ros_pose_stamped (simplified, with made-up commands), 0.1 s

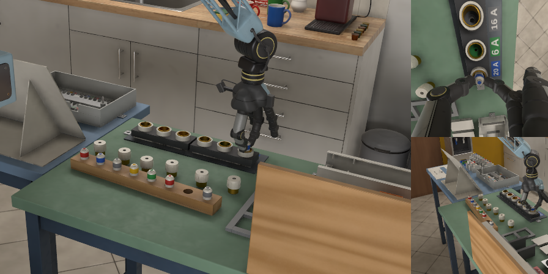R 882 -192 69, 4 1 -100, 100 -6 4, 17, tips 0 -22 176, 30 105 173, 0 18 178, -30 99 175. Camera -410 -792 742, 79 45 -43, 51 -86 5
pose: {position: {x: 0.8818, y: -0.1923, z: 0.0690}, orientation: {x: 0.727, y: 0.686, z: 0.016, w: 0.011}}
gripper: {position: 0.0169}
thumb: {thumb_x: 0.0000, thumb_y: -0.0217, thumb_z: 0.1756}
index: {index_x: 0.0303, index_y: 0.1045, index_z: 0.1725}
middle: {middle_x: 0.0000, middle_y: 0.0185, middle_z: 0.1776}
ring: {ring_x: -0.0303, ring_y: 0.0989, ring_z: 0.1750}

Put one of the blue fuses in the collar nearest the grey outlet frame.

pose: {position: {x: 0.8819, y: -0.1923, z: 0.0654}, orientation: {x: 0.727, y: 0.686, z: 0.017, w: 0.012}}
gripper: {position: 0.0024}
thumb: {thumb_x: 0.0000, thumb_y: -0.0156, thumb_z: 0.1736}
index: {index_x: 0.0303, index_y: 0.1088, index_z: 0.1695}
middle: {middle_x: 0.0000, middle_y: 0.0097, middle_z: 0.1745}
ring: {ring_x: -0.0303, ring_y: 0.0985, ring_z: 0.1752}
